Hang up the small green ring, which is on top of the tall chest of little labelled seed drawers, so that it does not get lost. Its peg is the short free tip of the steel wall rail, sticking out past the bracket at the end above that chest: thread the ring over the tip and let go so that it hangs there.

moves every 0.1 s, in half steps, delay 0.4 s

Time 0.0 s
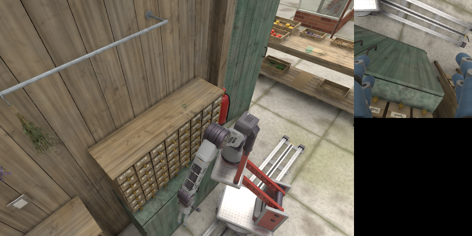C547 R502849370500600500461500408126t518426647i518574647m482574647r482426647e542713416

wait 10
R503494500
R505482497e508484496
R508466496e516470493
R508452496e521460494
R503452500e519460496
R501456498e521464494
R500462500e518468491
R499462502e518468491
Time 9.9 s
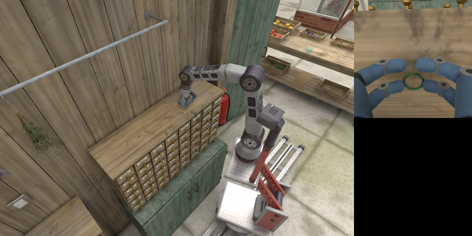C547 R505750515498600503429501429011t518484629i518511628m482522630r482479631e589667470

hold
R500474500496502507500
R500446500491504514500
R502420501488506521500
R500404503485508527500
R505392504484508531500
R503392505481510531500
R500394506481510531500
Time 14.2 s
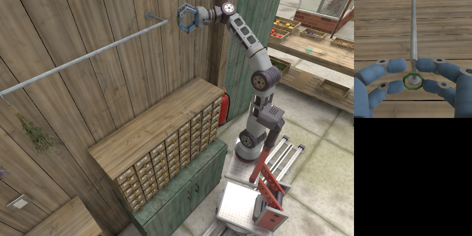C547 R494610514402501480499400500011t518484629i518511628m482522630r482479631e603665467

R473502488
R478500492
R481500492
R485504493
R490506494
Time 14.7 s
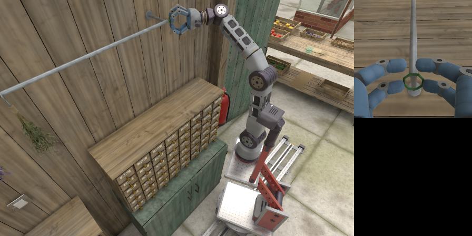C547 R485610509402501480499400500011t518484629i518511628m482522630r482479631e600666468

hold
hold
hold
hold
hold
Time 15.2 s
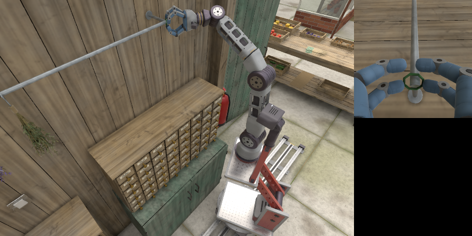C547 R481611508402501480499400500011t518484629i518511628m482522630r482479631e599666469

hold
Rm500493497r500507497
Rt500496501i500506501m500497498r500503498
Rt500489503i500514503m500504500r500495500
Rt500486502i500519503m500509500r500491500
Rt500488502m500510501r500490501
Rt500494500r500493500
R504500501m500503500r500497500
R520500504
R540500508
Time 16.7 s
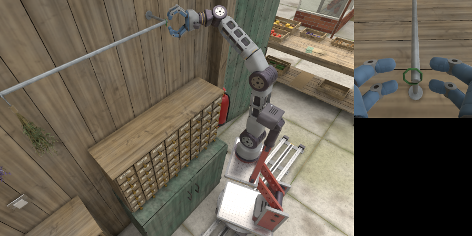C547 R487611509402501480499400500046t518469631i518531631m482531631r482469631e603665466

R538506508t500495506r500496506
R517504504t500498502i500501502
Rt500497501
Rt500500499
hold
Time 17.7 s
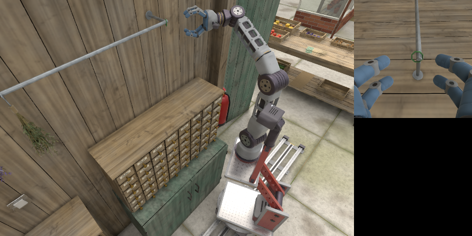C547 R507613513402501480499400500066t518459642i518541643m482541643r482459643e610665458

hold
hold
hold
hold
hold
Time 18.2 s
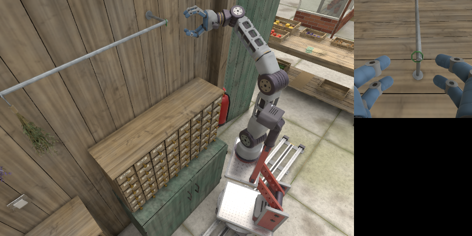C547 R507614513402501480499400500066t518459642i518541643m482541643r482459643e610665458

hold
hold
hold
hold
hold
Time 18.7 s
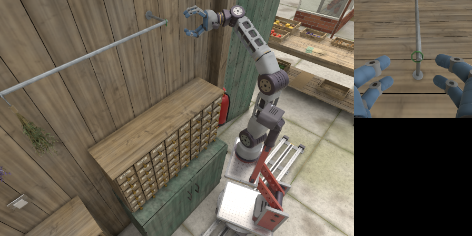C547 R507614513402501480499400500066t518459642i518541643m482541643r482459643e610665458

done
